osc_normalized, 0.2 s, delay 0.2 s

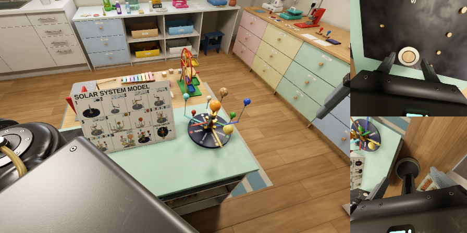R 441 -120 471, 0 0 -100, 0 -100 0, 110. L 40 578 46, 0 0 -100, 59 81 0, 68. Base. Head 36 48. Camera 114 46 682, 54 39 -74, 59 -81 0

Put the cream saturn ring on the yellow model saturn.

[0.000, 0.000, 0.000, 0.000, 0.000, 0.000, -1.00, 0.000, 0.003, -0.020, 0.000, 0.000, 0.000, -0.24, 0.000, 0.000, 0.000, 0.000, 0.000]
